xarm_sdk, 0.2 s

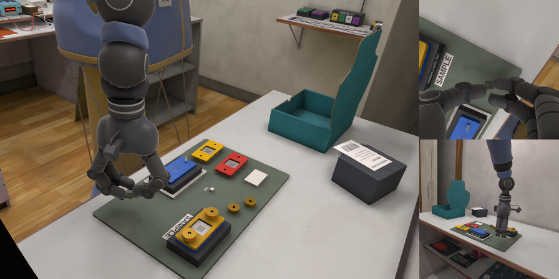R 508 -719 55, 0 -1 -100, -97 -25 0, 5, tips 0 -15 158, 15 15 161, -15 9 159. Base. Camera 843 -1120 498, -35 78 -52, 89 44 8
arm.set_servo_cartesian([507.8, -718.7, 55.1, -179.9, -0.6, -75.4])
arm.set_gripper_position(27)
arm.move_thumb(0.0, -15.4, 158.5)
arm.move_index(15.2, 14.7, 160.5)
arm.move_middle(-15.2, 9.2, 158.6)
base.move(0.0, 0.0, 0.0)

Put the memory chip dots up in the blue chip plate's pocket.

arm.set_servo_cartesian([515.0, -666.4, 66.1, -180.4, -0.3, -81.7])
arm.set_gripper_position(0)
arm.move_thumb(0.0, -12.5, 157.2)
arm.move_index(15.2, 10.2, 158.9)
arm.move_middle(-15.2, 9.2, 159.1)
